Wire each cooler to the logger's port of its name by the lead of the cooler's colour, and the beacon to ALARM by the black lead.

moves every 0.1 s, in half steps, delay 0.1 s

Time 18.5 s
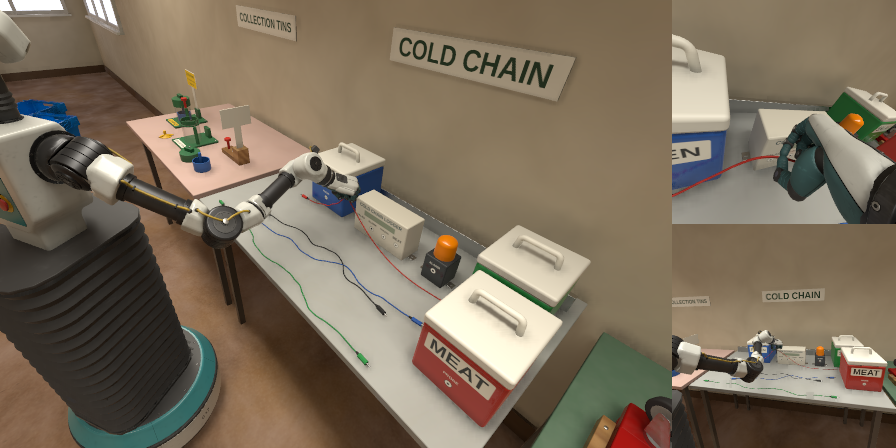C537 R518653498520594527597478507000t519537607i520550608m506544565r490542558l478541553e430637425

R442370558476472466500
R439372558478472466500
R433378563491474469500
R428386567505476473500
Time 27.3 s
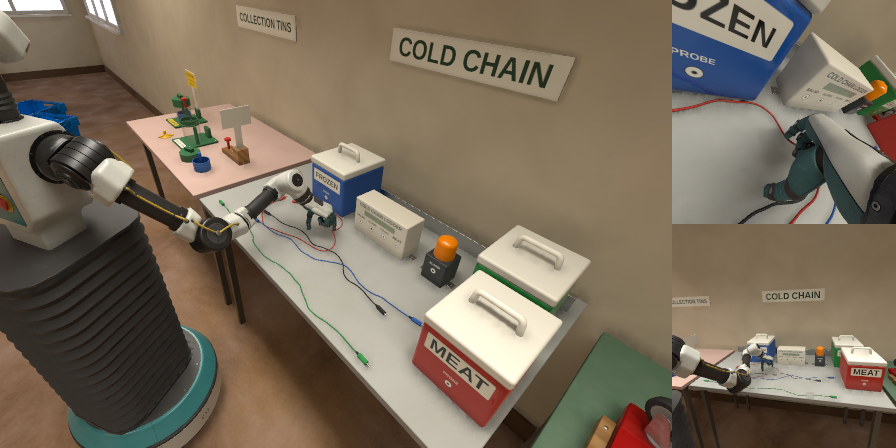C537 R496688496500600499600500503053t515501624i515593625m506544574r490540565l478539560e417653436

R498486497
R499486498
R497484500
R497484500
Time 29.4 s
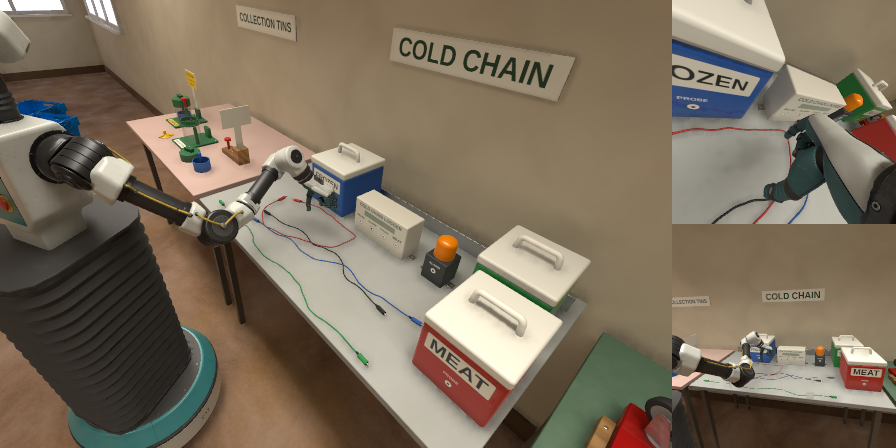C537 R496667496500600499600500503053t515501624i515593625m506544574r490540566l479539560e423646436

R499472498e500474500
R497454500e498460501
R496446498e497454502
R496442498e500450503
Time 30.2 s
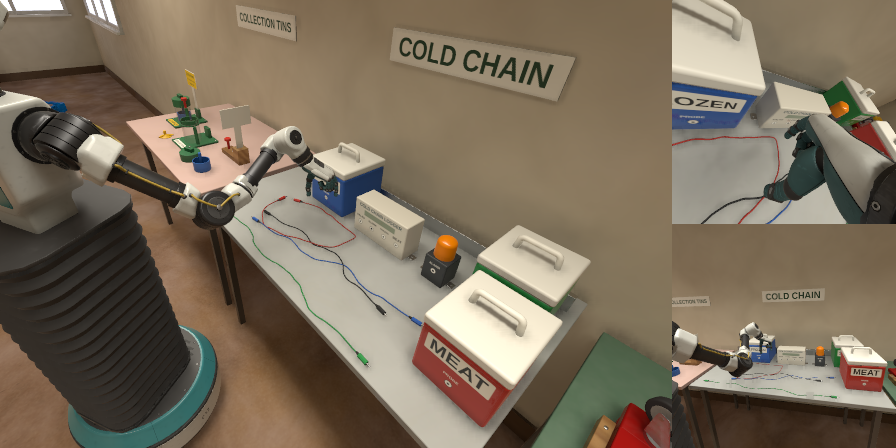C537 R496650496500600500600500503053t515501624i515593625m506544574r490540566l479539560e422632437

R497458500e498458501
R497458500e498458501
R496458498e498458501
R496464498e497460500
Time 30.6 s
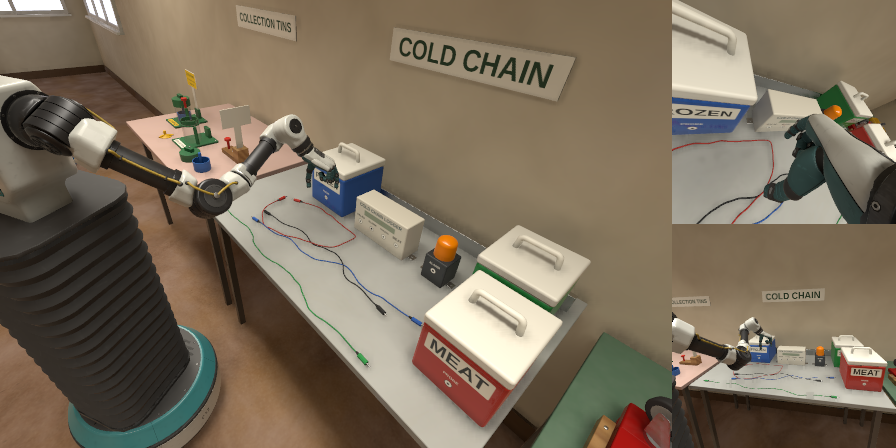C537 R496642496500600500600500503053t515501624i515593625m506544574r490540566l479539560e422623437

R497478500e496468498
R497492500
hold
hold
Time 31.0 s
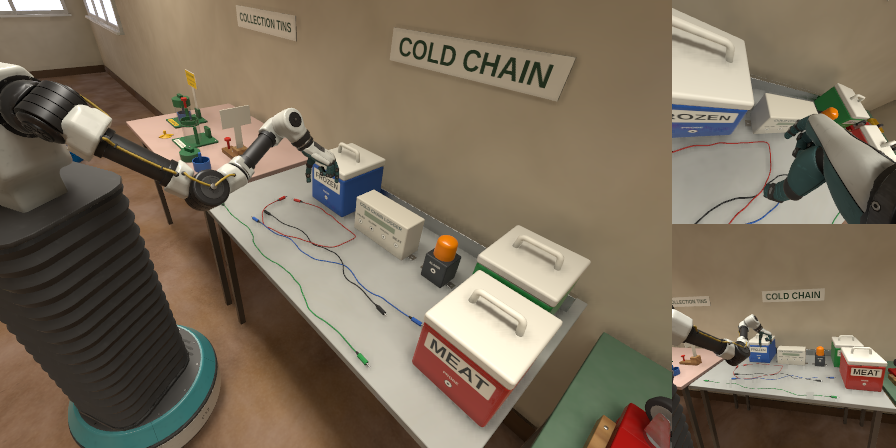C537 R496639496500600500600500503053t515501624i515593625m506544574r490540566l479539560e421616437

hold
hold
B500498501
B502492503
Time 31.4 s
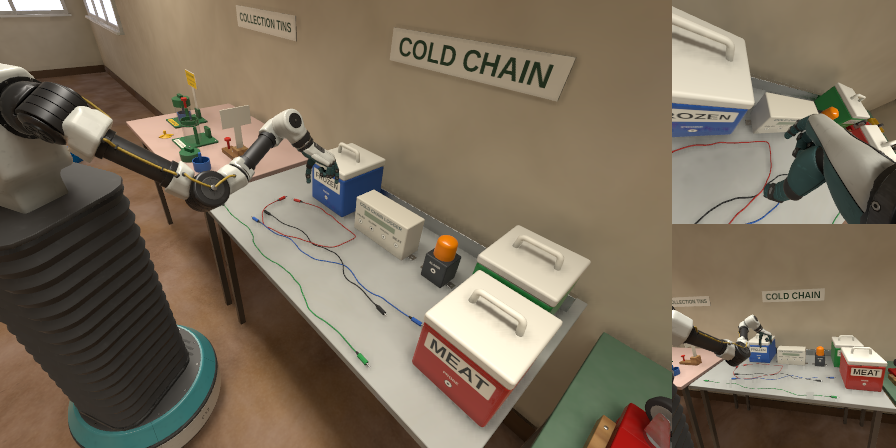C537 R496639496500600500600500503053t515501624i515593625m506544574r490540566l479539560e421617437

B504483506
B506474509
B508465511
B510458514
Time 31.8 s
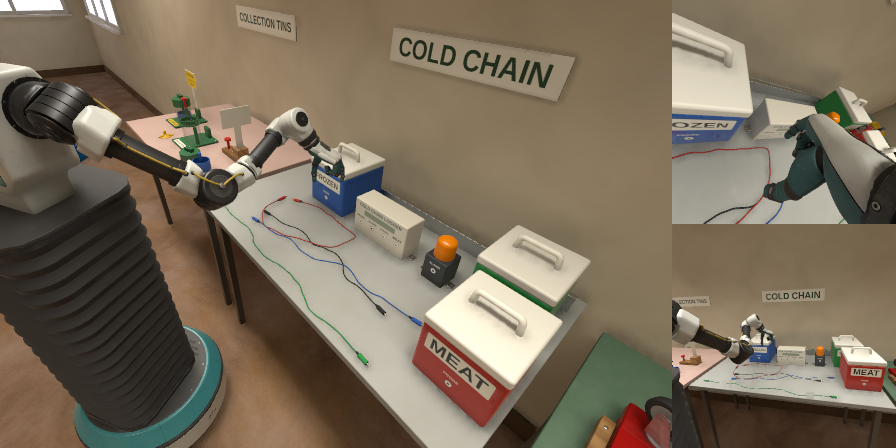C537 R503638499500600500600500505053t515501624i515593625m506544574r490540566l479539560e428617438

B511452516
B512449518
B513447519
B512447519
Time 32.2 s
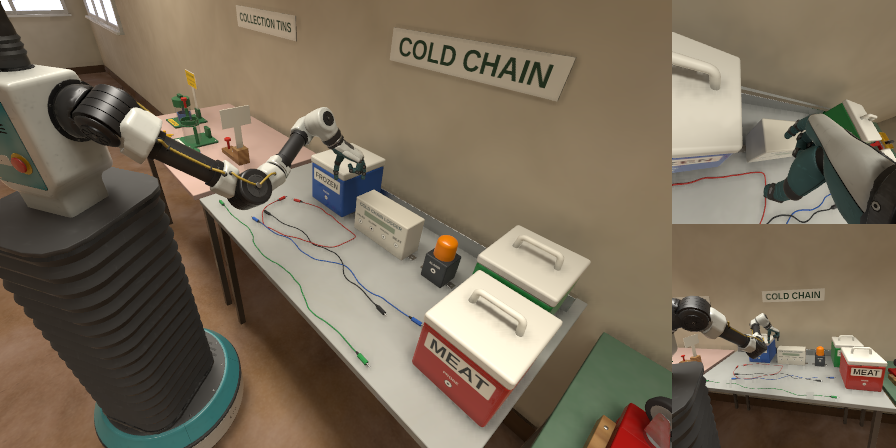C537 R522639505500600500599500510053t515501624i515593625m506544574r490540566l479539560e448617441

B512448518
B511452516
B510457515
B509463513
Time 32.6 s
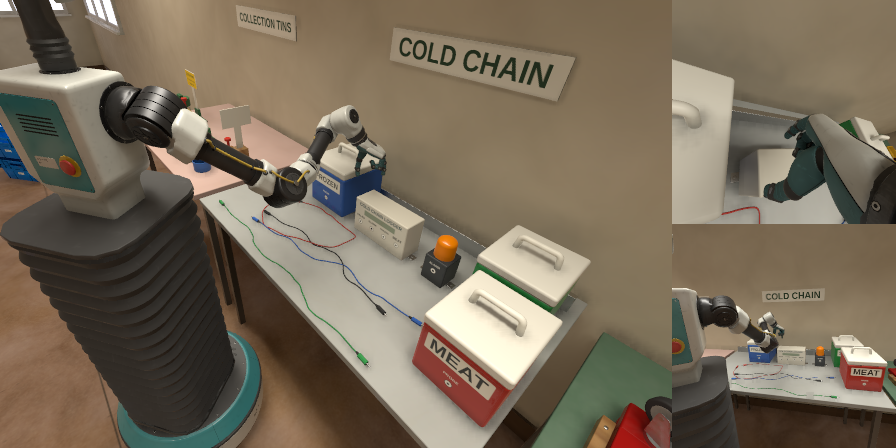C537 R540639513500600500599500515053t515501624i515593625m506544574r490540566l479539560e470617445

B507470510
B504480507
B502490504
hold
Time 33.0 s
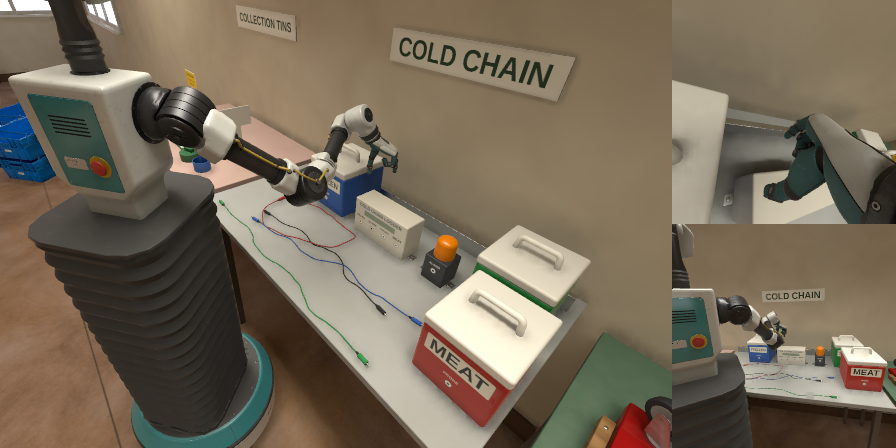C537 R549639519500600500598500518053t515501624i515593625m506544574r490540566l479539560e482617449

hold
hold
hold
hold
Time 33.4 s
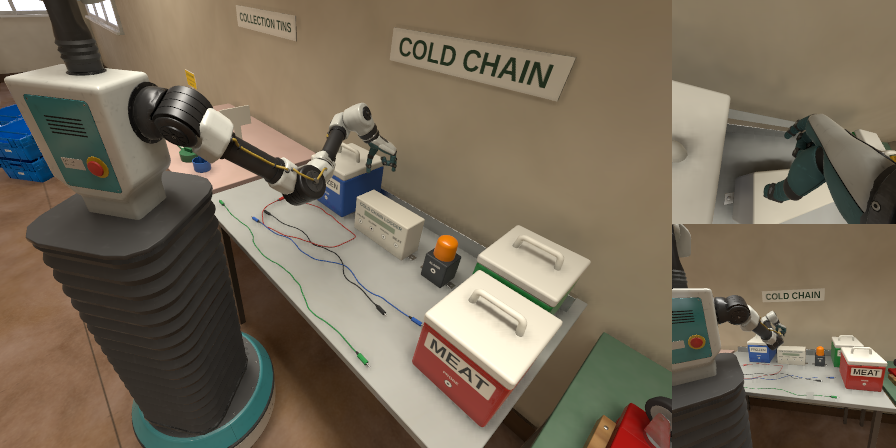C537 R548638518501600500598499518053t515501624i515593625m506544574r490540566l479539560e483617449

hold
hold
hold
hold
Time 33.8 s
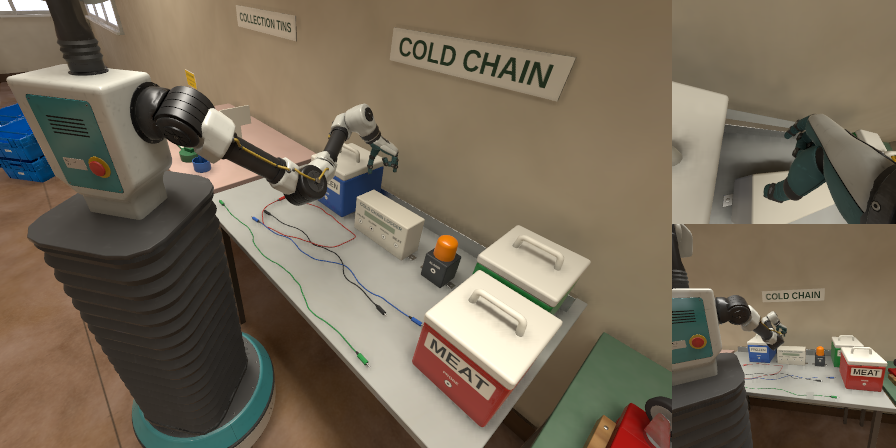C537 R549639518500600500598500518053t515501624i515593625m506544574r490540566l479539560e483617449

hold
R496494488492486503500t500503500i500496498
R494494477482470506500t501508495i500488487
R493494468476458509500t500512487i500486483
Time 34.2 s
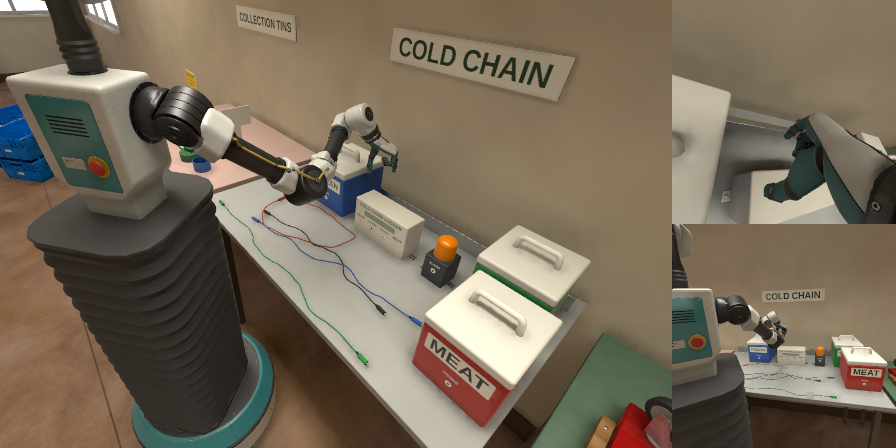C537 R549638517499600496597502525050t515502624i515590624m506544574r490540566l479539560e484616448

R488494466475452510500t501512483i501490485
R486496463475452510500t501509486i502491493
R483498462475450510500t501511493i501490498
R483500462473450511500t501510498i501495500
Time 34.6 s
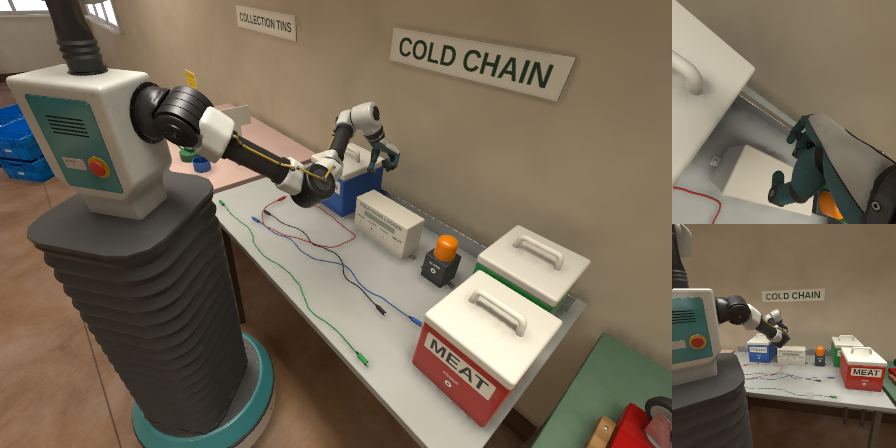C537 R546638509497597477583516554027t517517607i517574608m506544574r490540566l479539560e489613441

R485502461473450511500t500504499i500495500
R486506463475452510500
R486508460475452510500t500499500i500498500
R485508458474450513500
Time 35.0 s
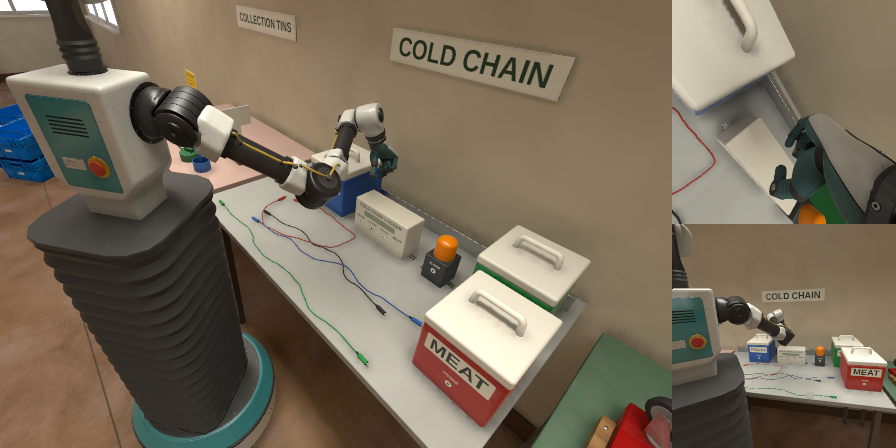C537 R544640500502591458557534575018t517523606i517568608m506544574r490540566l479539560e493609435

R486508460476450511500t500503500
R486510460477450513500t500502499i500497499
R487514457477452513500t500507498i501492497m500500498r500500498l500500498
R488514456477450516500t500502500i500498500m500499500r501500500l501500500
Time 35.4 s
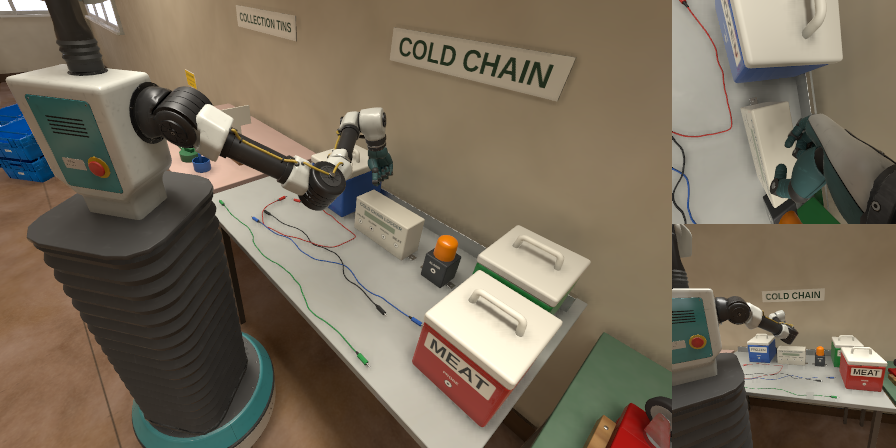C537 R542642491512582445523552582015t517525606i517566607m506544574r490540566l479539560e495606430

R488516456477450516500t500500501i499503501m500500501
R491516456480452516500i499505502r500500501l500500501
R490518455480450516500
R491520453479450519500
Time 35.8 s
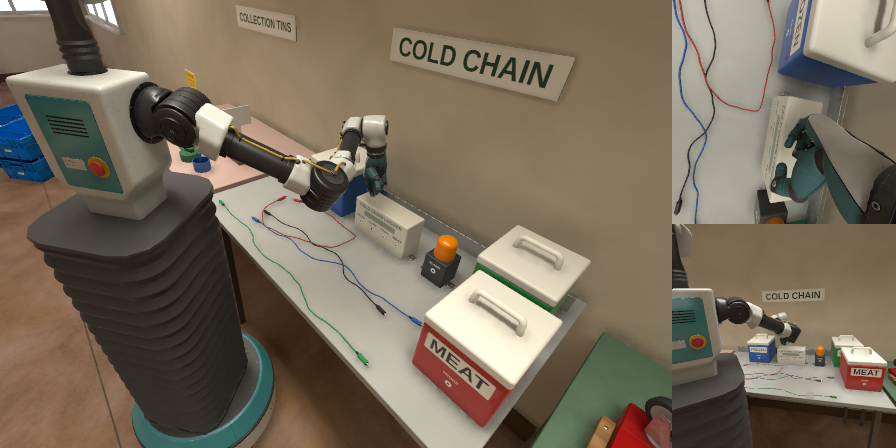C537 R540646482524575439487565575014t517526606i517567608m506544574r490540566l479539560e497603425

R493522452480450520500
R495522451482452522500
R493524449483452524500
R493528449486452524500
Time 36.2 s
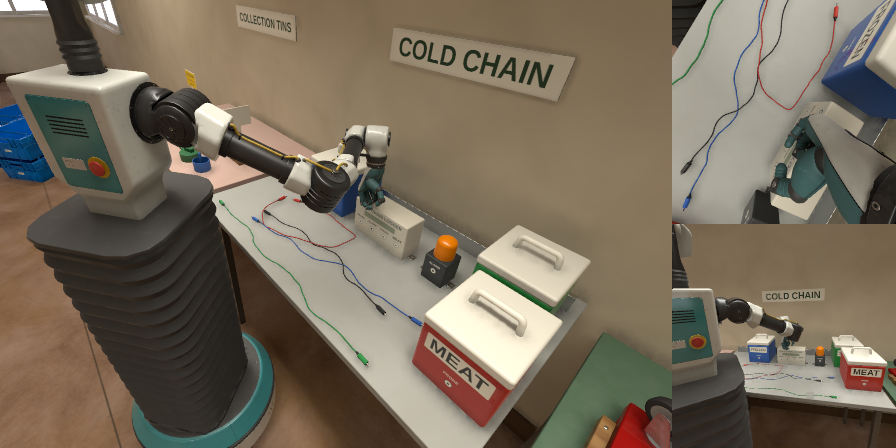C537 R539652472536571439453570554014t517526606i517568608m506544574r490540566l478539560e498601421

R495528448486450524500
R495530445487452525500
R496532442487452528500
R497534438487452528500
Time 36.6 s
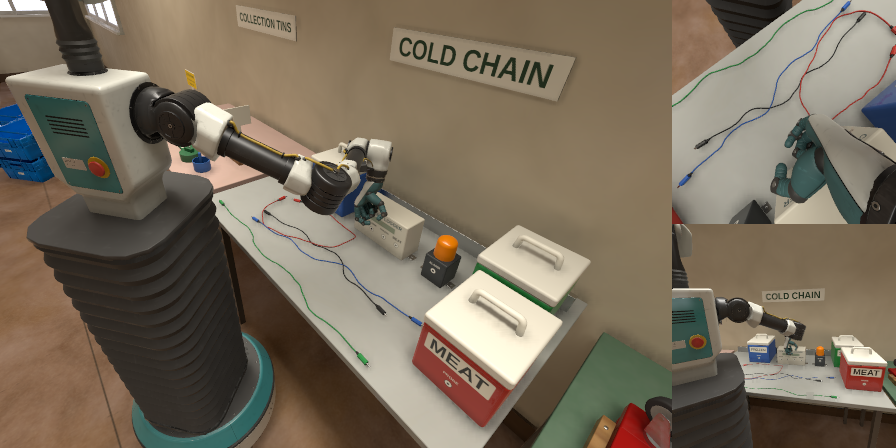C537 R539659461543573447426562525014t517526606i517568608m506544574r490540566l478539560e498599416

R496536437488454530500
R498536433491454530500
R497536428492454532500
R498538423493454533500
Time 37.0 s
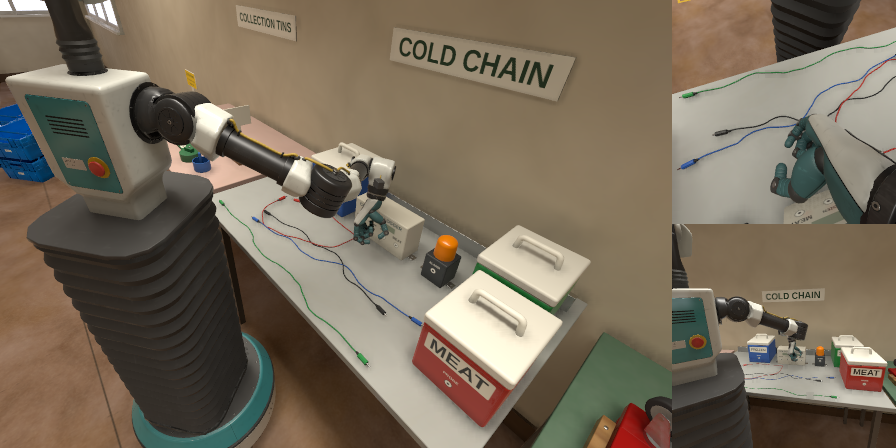C537 R539667447543579456411545492015t517526606i517568608m506544574r490540566l478539560e498598412

R500538419493456533500
R501538413493456533500
R501536410494456535500
R503532406495458532500
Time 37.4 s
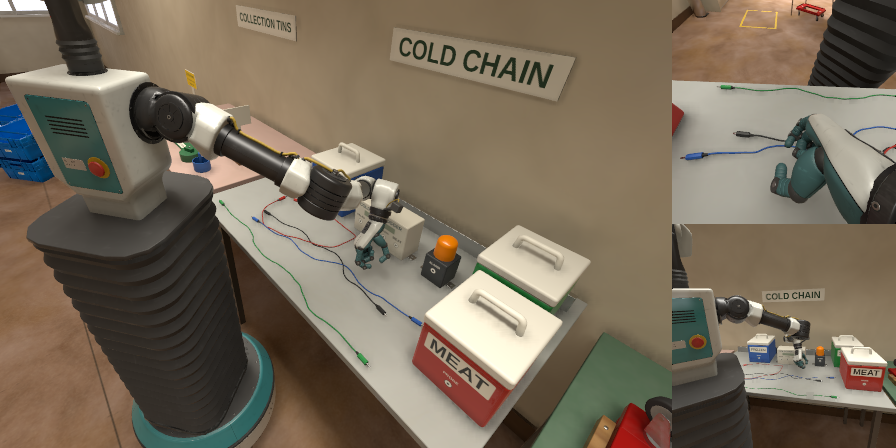C537 R539677430535587465410521461015t517526606i517568608m506544574r490540566l478539560e498596406

R504526411495460529500
R502518425496468524500
R501512443498476517500
R501502469499486508500
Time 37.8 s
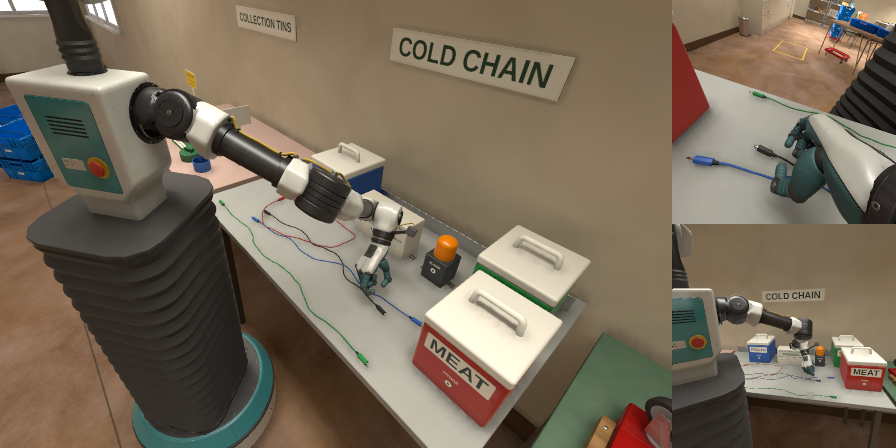C537 R539683413526592471421503439015t517526606i517568608m506544574r490540566l478539560e497594401

R500496490500496503500
hold
hold
hold
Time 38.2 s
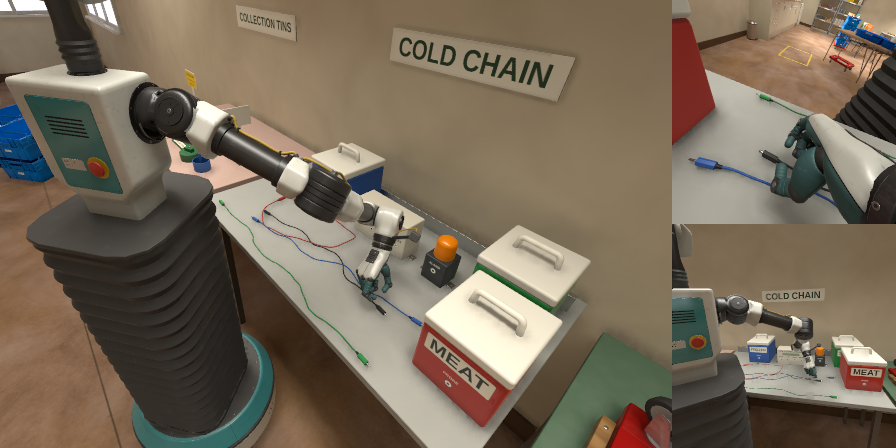C537 R540684410524593472424500436015t517526606i517568608m506544574r490540566l478539560e497593400

hold
R496494501
R495494504
hold
R497494502
R497494500
